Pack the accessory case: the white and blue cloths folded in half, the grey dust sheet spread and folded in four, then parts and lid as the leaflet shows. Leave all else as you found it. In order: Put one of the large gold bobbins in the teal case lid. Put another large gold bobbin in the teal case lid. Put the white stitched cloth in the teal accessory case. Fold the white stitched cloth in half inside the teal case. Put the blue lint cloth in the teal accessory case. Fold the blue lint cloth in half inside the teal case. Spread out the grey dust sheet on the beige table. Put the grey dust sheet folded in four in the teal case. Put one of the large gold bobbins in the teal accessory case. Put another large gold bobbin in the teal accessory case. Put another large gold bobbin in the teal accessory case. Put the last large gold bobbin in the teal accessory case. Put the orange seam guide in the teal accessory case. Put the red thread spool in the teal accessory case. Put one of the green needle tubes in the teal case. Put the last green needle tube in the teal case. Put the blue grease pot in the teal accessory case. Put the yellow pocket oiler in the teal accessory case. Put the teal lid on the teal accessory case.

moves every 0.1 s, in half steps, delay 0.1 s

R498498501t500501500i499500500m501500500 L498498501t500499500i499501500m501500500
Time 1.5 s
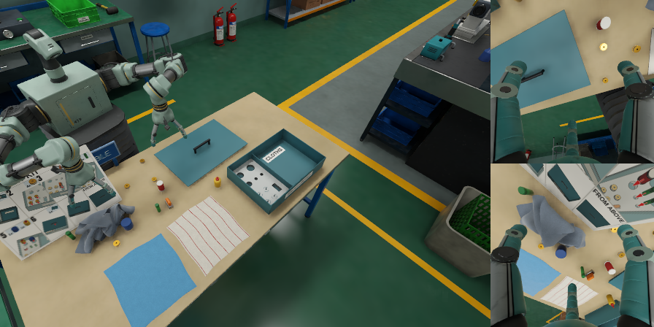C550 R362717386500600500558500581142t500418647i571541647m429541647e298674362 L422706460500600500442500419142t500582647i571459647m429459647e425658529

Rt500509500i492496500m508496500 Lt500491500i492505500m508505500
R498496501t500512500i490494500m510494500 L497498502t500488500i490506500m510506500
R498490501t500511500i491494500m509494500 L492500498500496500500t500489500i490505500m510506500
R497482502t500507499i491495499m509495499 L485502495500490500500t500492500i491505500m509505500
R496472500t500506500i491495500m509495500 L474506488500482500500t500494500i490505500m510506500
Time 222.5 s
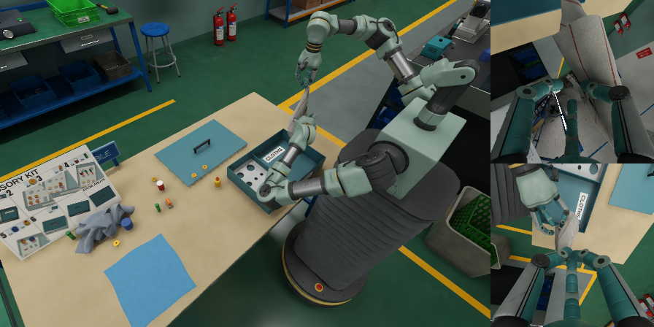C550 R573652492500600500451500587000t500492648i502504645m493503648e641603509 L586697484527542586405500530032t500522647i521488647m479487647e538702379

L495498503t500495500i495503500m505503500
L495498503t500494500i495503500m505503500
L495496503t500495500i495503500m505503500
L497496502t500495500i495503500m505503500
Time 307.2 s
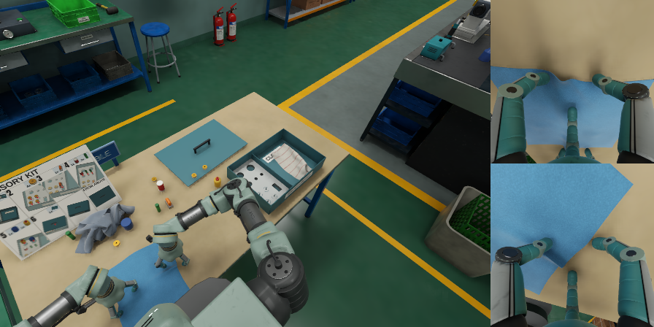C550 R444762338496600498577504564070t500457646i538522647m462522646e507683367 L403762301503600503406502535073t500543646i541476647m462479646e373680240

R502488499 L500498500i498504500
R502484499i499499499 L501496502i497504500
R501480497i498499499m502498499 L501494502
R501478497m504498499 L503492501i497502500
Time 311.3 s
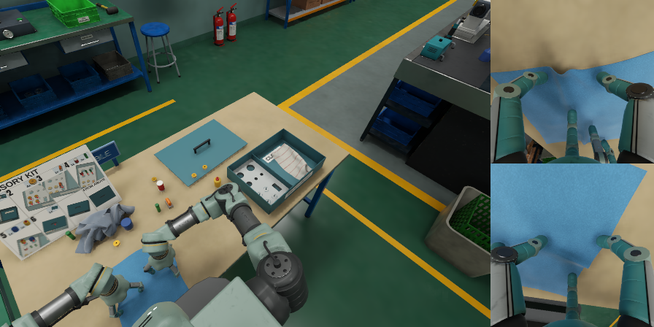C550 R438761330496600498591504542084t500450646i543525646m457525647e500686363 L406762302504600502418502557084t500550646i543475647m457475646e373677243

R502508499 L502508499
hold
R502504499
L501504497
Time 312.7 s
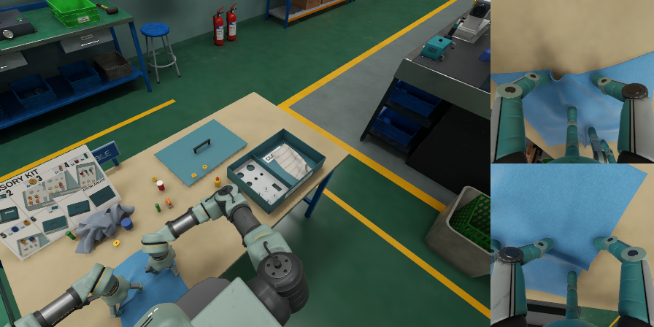C550 R437762330497600499591504542071t500459647i539522646m461522646e500687362 L406763302504600502418502557070t500541646i539477646m464479646e373678244

Rt500506499i496498500m504498500 Lt500495500i496502501m504503500
Rt500505500i496498501m504498501 Lt500495500i496502500m504502500
Rt500505500i496498500m504498500 Lt500495500i496502500m504502500
Rt500505500i496498500m504498500 Lt500495500i496503500m504502500
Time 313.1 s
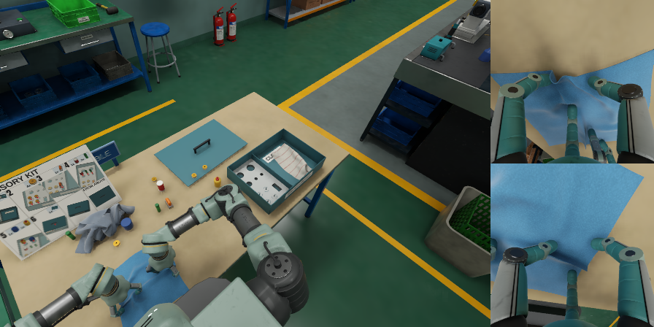C550 R437762329497600499590504542061t500466646i535520646m464520646e500687362 L406762302504600502418502557060t500535646i537478646m468482647e373678244

Rt500505500i496498500m504498500 Lt500496500m504502500
Rt500505500i496498500m504498500 Lt500496500i497502501m504502500
Rt500505500 Lt500496500i497502501m504502500
Rt500505500i496498500m504498500 Lt500496500i497502501m504502500
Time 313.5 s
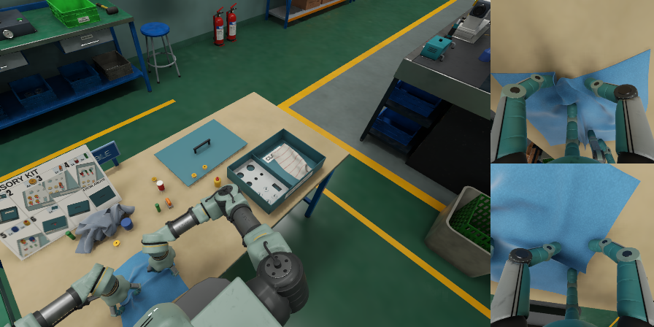C550 R437762330497600499590504542051t500472647i531518646m468518646e500687362 L406763302504600502418502557051t500530646i534480646m472484647e373678243

Rt500505500 Lt500496500i496502500m504503500
Rt500505500i497498501m503498501 Lt500496500i496502500m504503500
Rt500505500i497498501m503498501 Lt500496500i496502500m504503500
Rt500505500i497498501m503498501 Lt500496501i497502501m504502500
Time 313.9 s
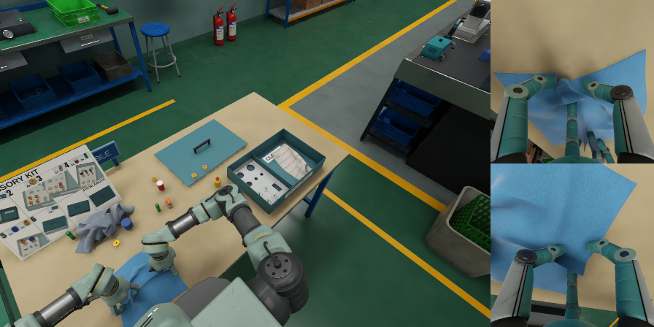C550 R437762330496600499590504542041t500479647i528516646m472516646e500687362 L406763302504600502418502557041t500524646i530482646m477487647e373678243

Rt500505500i496498500m504498500 Lt500496501i497502501m505502500
Rt500505500i496498500m504498500 Lt500496500i497502501m505502500
Rt500505500i496498500m504498500 Lt500495500i497503500m505503500
Rt500505500i496498500m504498500 Lt500495500i496503500m505503500
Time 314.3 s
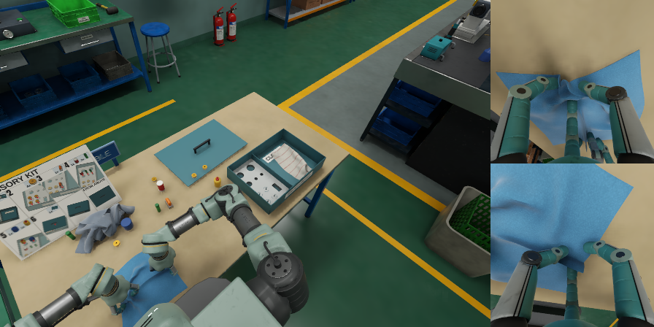C550 R437762330496600499590504542031t500485647i524514646m476514646e500687362 L406762302504600502418502557031t500519647i527484646m482489647e373678243

Rt500505500i497498500m504498500 Lt500495500m505503500
Rt500505500i497498501 Lt500495500i497502501m505503500
Rt500505500i497498501m503499501 Lt500496500i497502500m505503499
Rt500505500i497498501m503499501 Lt500496500i497502500m506503499
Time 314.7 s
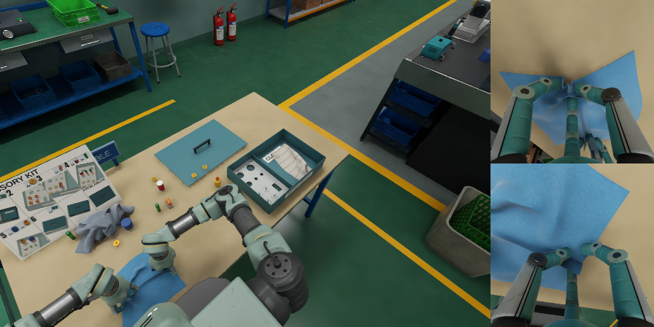C550 R437763330496600499590504542020t500491647i520511646m480511646e500687362 L406763302504600503418502557020t500512646i523487646m487492647e373678243

Rt500505500i496498501m504498501 Lt500495500i497502500m505503499
Rt500505500i496498500m504498500 Lm505503499
Ri495497500m505498500 Lt500495500i497502500m505504499
Rt500502500i495497500m505498500 Lt500501500i496502500m506504499
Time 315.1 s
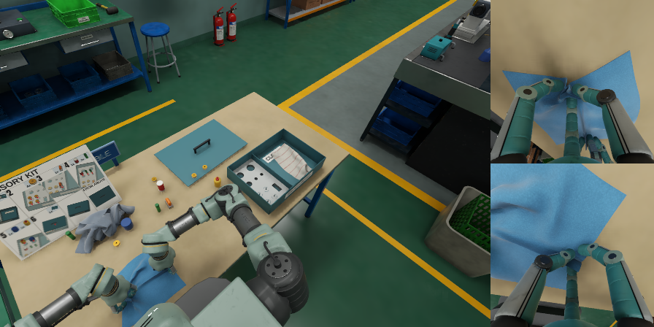C550 R437762330496600499590504542010t500498647i516509647m483509647e500687362 L406762302504600503418502557013t500508647i520488646m490493648e373678243

Ri495498500m505498500 Lt500501499m502502498
Ri494498500m506497500 Li496503500
Ri494498499m501500499 Li496503500
Ri493497499 Li496503500m502502499
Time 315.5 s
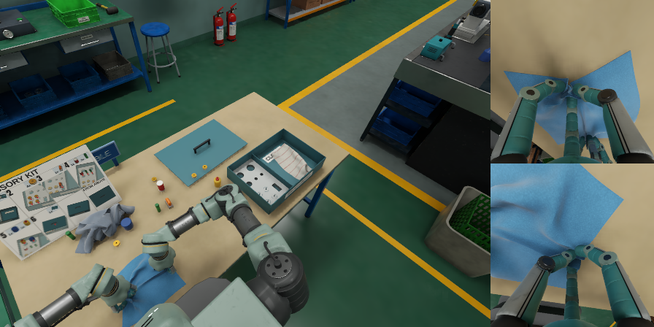C550 R437762329496600498590504542004t500499647i512506648m486507648e500687362 L407763302504600503418502557011t500510647i517490646m490494647e373678243

Ri493497499 Li496502500m501501499
Ri494497499 Li496502500
Ri493497499 Li496503500
Li496503500
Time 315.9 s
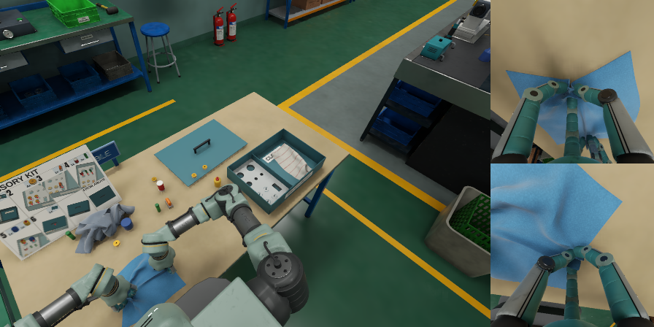C550 R437762330496600499590504542004t500498648i509505648m485508647e500687362 L407763302504600503418502557009t500510647i513492647m489494647e373678243

Ri492496498 Lt500494497i493504496m509505495
Ri491496498 Lt500483490i480512486m523513484
Rt500508495i488494493m508496496 Lt500474483i470518475m533519472
Rt500520487i475486481m522488486 Lt500473481i469519473m534520469
Rt500529479i464480467m532482475 Li470518474
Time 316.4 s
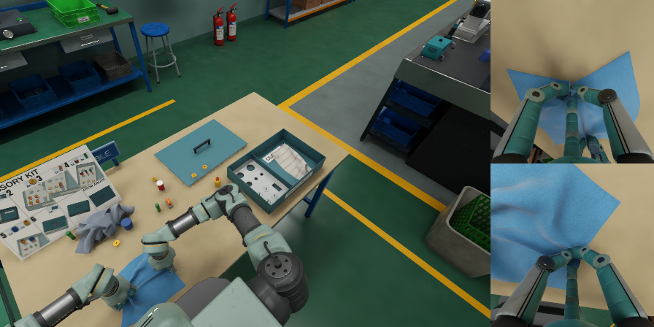C550 R437762330496600499591504542002t500497648i508504649m486508646e500687363 L406763302504600503418502557004t500508646i509494645m491494646e373678243

Rt500530477i462479464m533481472
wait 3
L501498497
R506500498 L501496497
R506496498 L501490497
R504488500 L501484497
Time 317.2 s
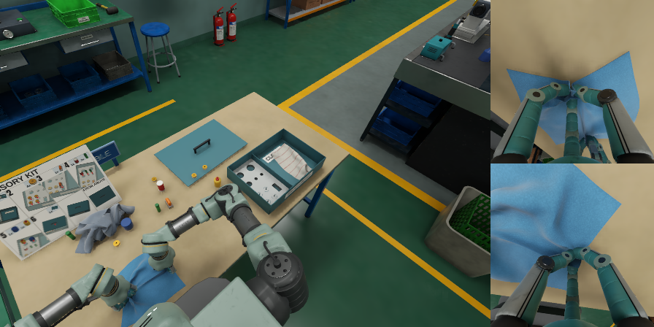C550 R437762330496600499590504542000t500499647i507505648m487508645e500687362 L406763302504600503418502557003t500508645i509494645m491494646e373678243

R504480500 L501476497
R502472499 L502472496
R503468498e500492504 L502468499
R502462499e500488507 L502462499
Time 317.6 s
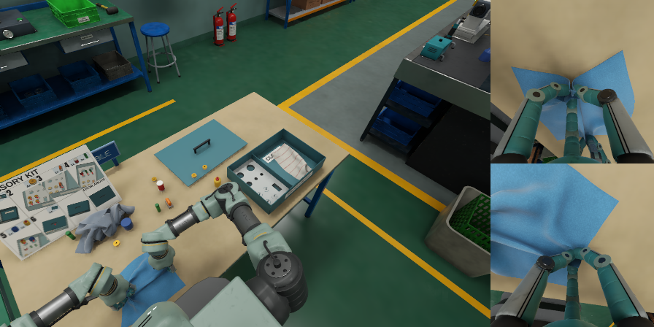C550 R437759329496600498590504542000t500499647i506505648m487508645e500685363 L406759302504600503418502557003t500508645i509494645m491494646e372676243

R502456499 L502456499
R502448499 L502448499
R502440499 L502440499
R503434498 L502434496
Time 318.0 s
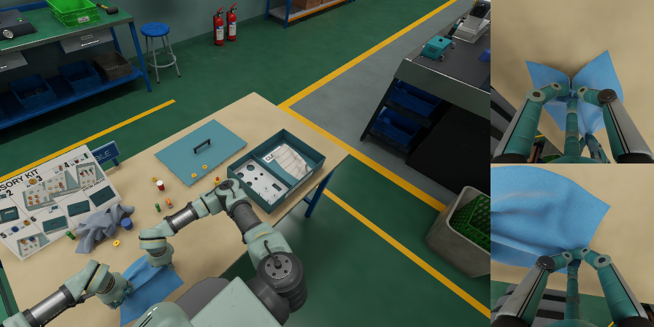C550 R437752329496600499590504542000t500499647i506505648m488508645e500683365 L406752302504600503418502557003t500508645i509494645m491494646e371672243

R503432501 L502432496
R503432498500502500500 L501432497
R503432498 L500432500500502500500
R504432495500508500500 L498432504498508501500
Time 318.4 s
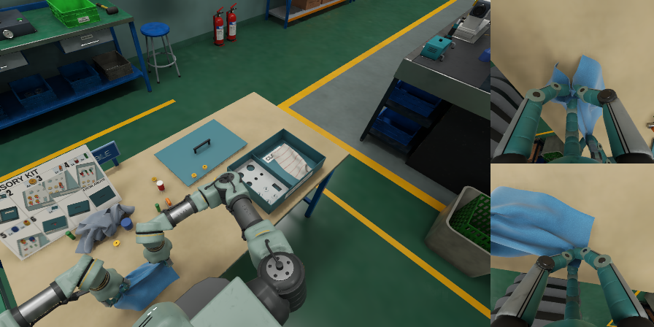C550 R438741329496600498591504542000t500499647i506505648m487508645e499676367 L406741302504600503418502557003t500508645i509494645m491494646e369666242

R507432493500514500500 L498434508498514501500
R511434488500522500500 L495434515498522501500
R515438486500528500500 L492436521500530500500
R515438483500534500500 L490436525500534500500
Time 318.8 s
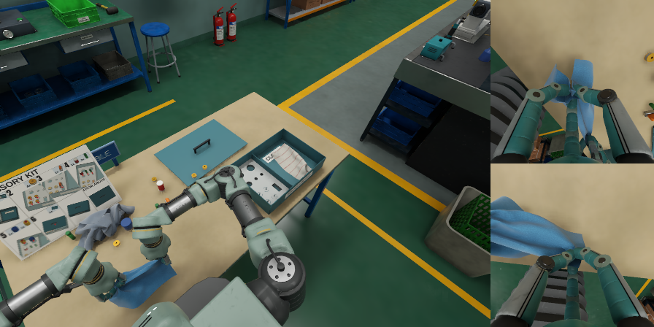C550 R438730328496600499594505534000t500499647i506505648m488508645e499670369 L406731304504600502423502564003t500508645i509493645m491494646e368658243

R517440482500536500500 L488438526500536500500
R516440480500538500500 L488440526500536500500
R516444480500536500500 L491442527500538500500
R513450480500536500500 L494448528500538500500
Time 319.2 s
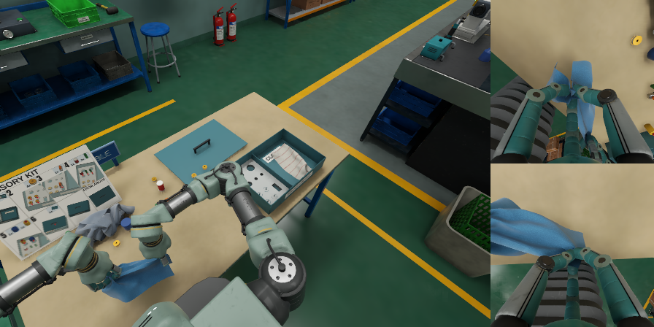C550 R441721325495600500599505514000t500499647i506505648m488508645e498666370 L404721308504600501438502578003t500508645i509493644m491495646e368650246

R513456480500536500500 L496456531500538500500
R511462481499538498500m532480473 L497462533500536500500
R511466481499538498500 L500466533501536502500
R510468482499538498500 L500466533501536502500
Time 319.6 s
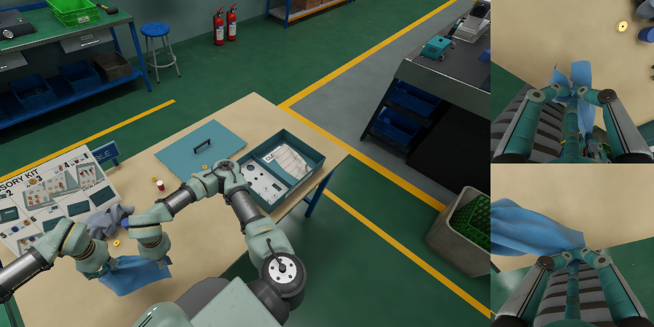C550 R443713322495600501600505492000t500499647i506505648m488509645e496663370 L403713314505600500456502590003t500508645i508493644m491495646e370643250

R509468480500536500500e486502493 L502468532501538502500
R509472480502536499500 L503470531500538500500
R508474479500536500500 L504474533500538500500
R506480480500538500500 L507478533500536500500
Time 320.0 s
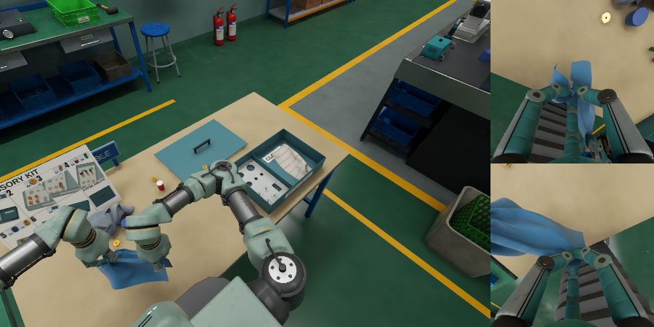C550 R444709319496600502596504471000t500499647i506505648m488509645e494663369 L403708319504600499477501597003t500508645i508493644m491495646e373638255

R502482480500538500500 L507482533501536502500
R500484481500538500500e481488493 L510482534501538502500
R499484479500536500500e482486495 L512484533501538502500
R500486481500536500500e481480493 L512486530500538500500
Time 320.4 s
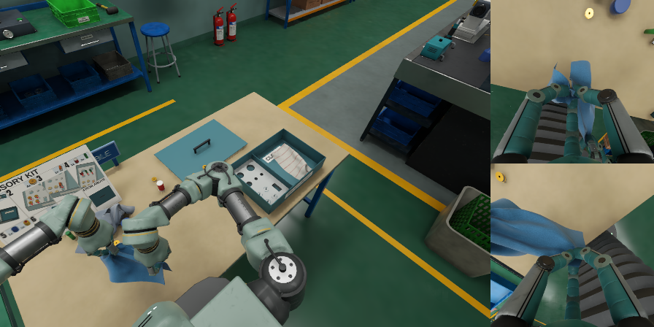C550 R444706316496600502587505451000t500499647i506505648m489509645e490663367 L404706325503600499499501600003t500508645i508493644m491495646e376635261

R499486479500536500500e480482491 L512486530500536500500
R497490481500538500500 L515490531500536500500
R495492482500538500500 L517492530501536502500
R494496483500538500500e485502491 L518494529501538502500
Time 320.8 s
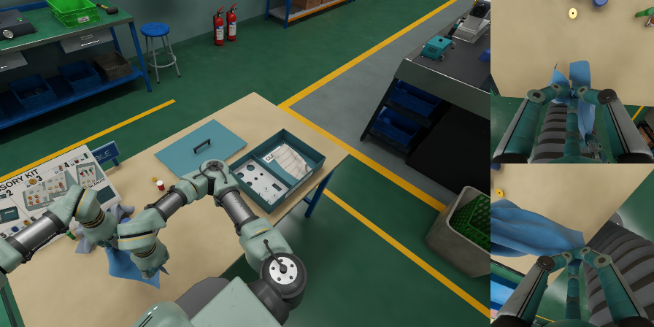C550 R443704313497600503574505433000t500499647i507505648m489509645e487660366 L406704331503600498520502598003t500508645i507493644m491495646e380633266

R492496484500536500500e485494491 L520496528501538502500
R492498484500536500500e485496491 L520496528500538500500
R492496484500534500500 L519498526500534500500
R493498485500530500500 L518498521500530500500
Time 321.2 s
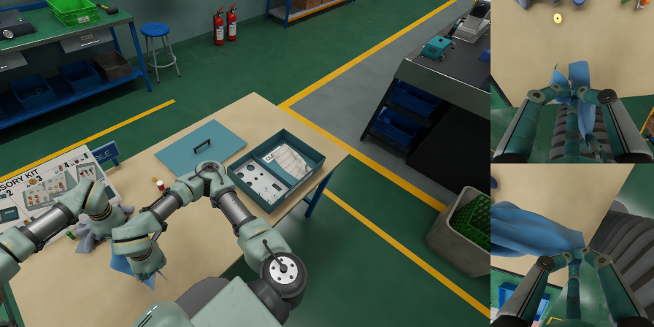C550 R442704311497600504558505419000t500499647i507505648m489510645e484659364 L409704336502600497541502591003t500508645i507492644m491495646e384632271

R495498489500524500500e487496491 L515498516500522500500
R497498492500516500500e496494498 L509496511500516500500
Re497488499
R501496494 L503496501
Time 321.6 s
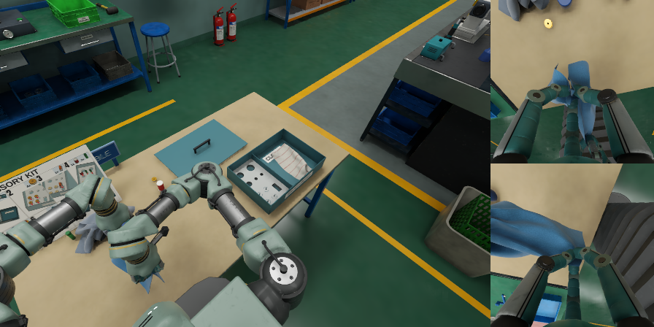C550 R440704310498600504547505412000t500499647i507505648m489510645e481659363 L411704339502600496552502585003t500508645i507492644m491495646e388632275

hold
hold
hold
hold
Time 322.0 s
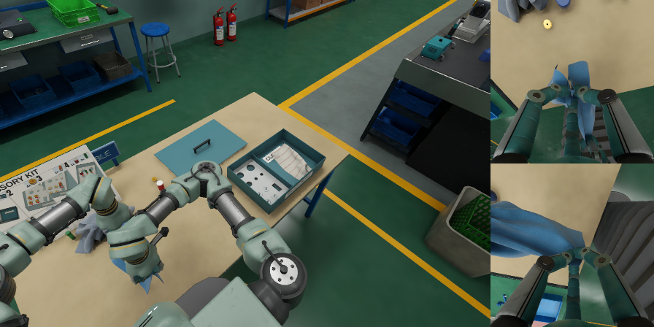C550 R440704309498600504546504412000t500499647i507505648m489510645e481658363 L412704339502600497553502585003t500508645i507492644m491495646e388632275

hold
hold
hold
hold
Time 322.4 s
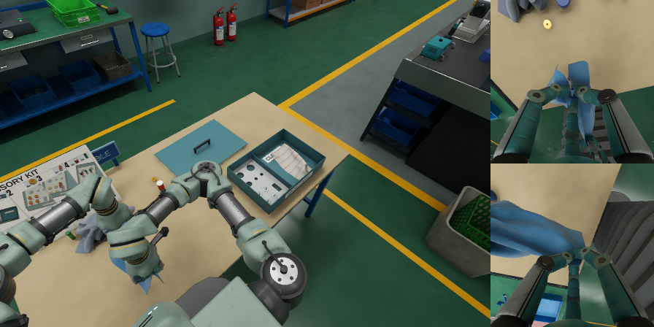C550 R440704309498600504547504412000t500499647i507505648m489510645e481658363 L412704339502600497553502585003t500508645i507492644m491495646e388632275

hold
hold
hold
hold
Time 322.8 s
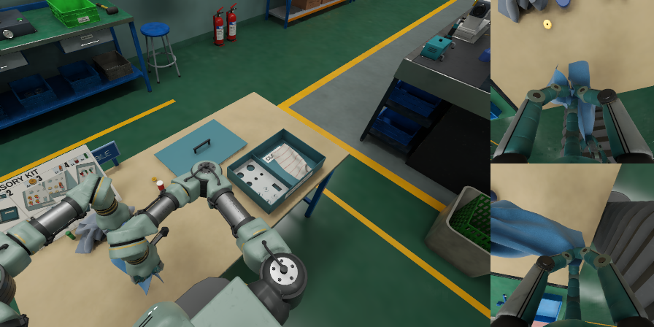C550 R440704309498600504547504412000t500499647i507505648m489510645e481658363 L412704339502600497553502585003t500508645i507492644m491495646e388632275

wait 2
B500498500
B500495500
B500489500
B500484500
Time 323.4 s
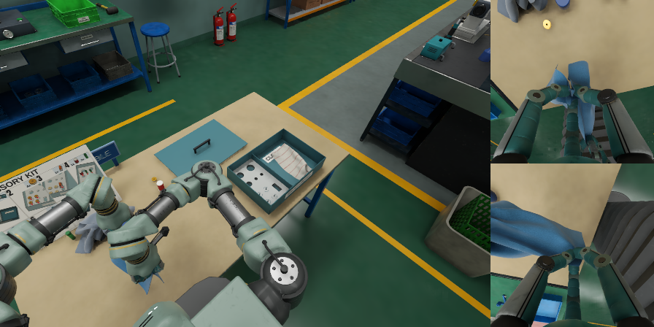C550 R441704310498600504547505412000t500499647i507505648m489510645e482658363 L412704339502600497553502585003t500508645i507492644m491495646e388632276

B500478501
B500473501
B500467501
B500463500
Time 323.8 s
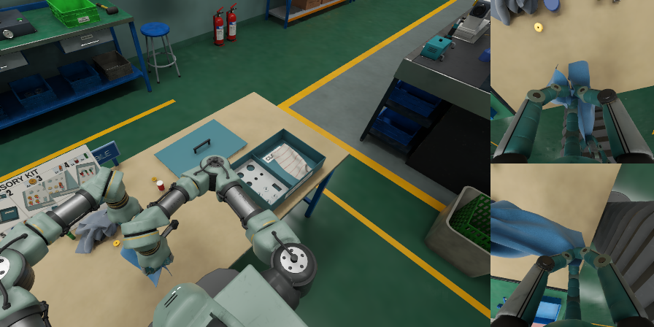C550 R448704316498600504547505412000t500499647i507505648m489510645e488658369 L419704346502600497553502585003t500508645i507492644m491495646e395632281

B501459501
B501454501
B500449501
B500446501
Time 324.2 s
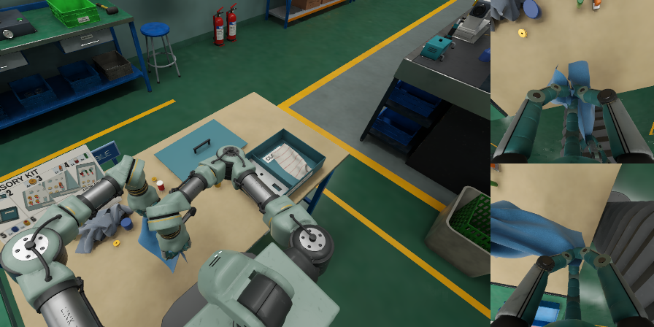C550 R460704328498600504547505412000t500499647i507505648m489510645e499658380 L431704358502600497553502585003t500508645i507492644m491495646e406632292

B500443501
B500439501
B500435501
B501433502
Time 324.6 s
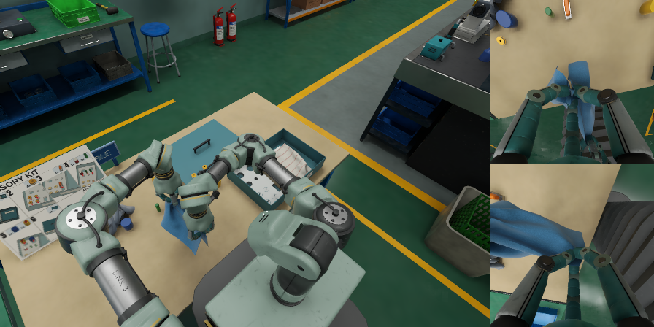C550 R477704345498600504547505412000t500499647i507505648m489510645e515658396 L448704374502600497552502585003t500508645i507492644m491495646e423632308

B501431502
B501429501
B500428501
B500427502
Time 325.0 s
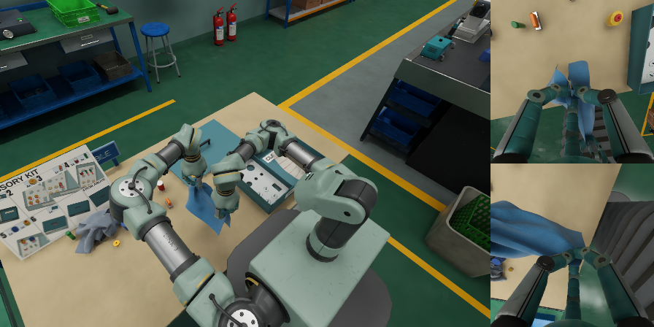C550 R497704365498600504548504412000t500499647i507505648m489510645e535658416 L468704394502600497552502585003t500508645i507492644m491495646e442632327

B500426502
B501425501
B501425501
B501426502
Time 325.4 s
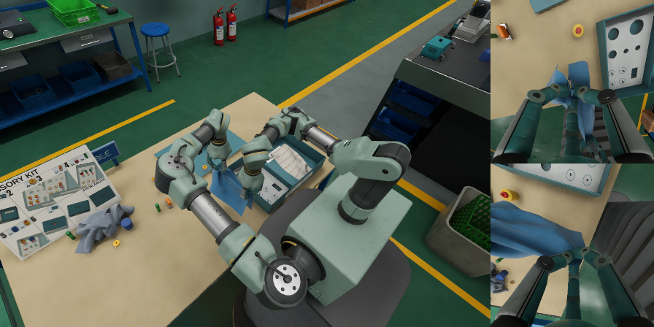C550 R518704385498600504548505412000t500499647i507505648m489510645e556658437 L489704414502600497552502586003t500508645i507492644m491495646e464632348

B500427502
B500428501
B500430501
B501433501
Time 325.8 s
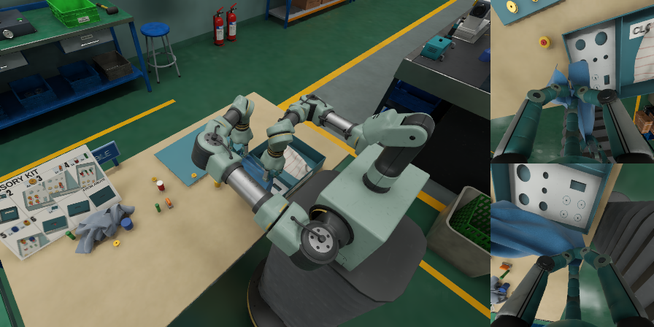C550 R539704406498600504548504413000t500499647i507505648m489510645e576658458 L510704435502600497551502586003t500508645i507492644m491495646e485632368

B501435502
B500437502
B500440501
B500444501
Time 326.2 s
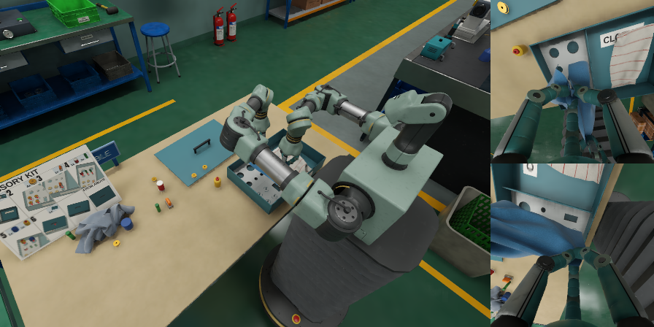C550 R557704425498600504549504413000t500499647i507505648m489510645e595658477 L528704454502600496551502586003t500508645i507492644m491495646e503632387

B501448501
B500452501
B500456501
B500461501
